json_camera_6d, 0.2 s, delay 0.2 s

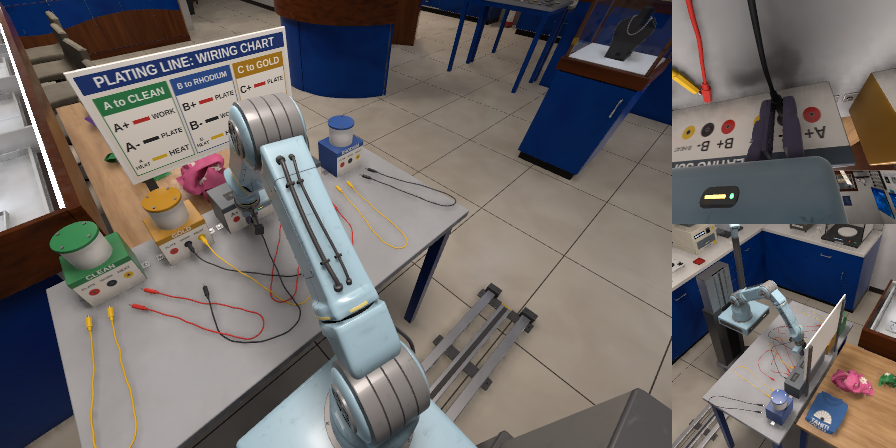R -263 -15 918, -17 52 84, -76 47 -44, 11. Base. Camera 714, 0 -69 -73
{"arm": {"position": [-0.263, -0.015, 0.918], "rotation": [0.622, 0.717, -0.314, -0.764, 0.470, -0.442], "gripper": 0.011}, "base": [0.000, 0.000, 0.000]}

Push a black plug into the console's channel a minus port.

{"arm": {"position": [-0.269, -0.020, 0.922], "rotation": [0.623, 0.717, -0.313, -0.764, 0.470, -0.442], "gripper": 0.000}, "base": [0.000, 0.000, 0.000]}
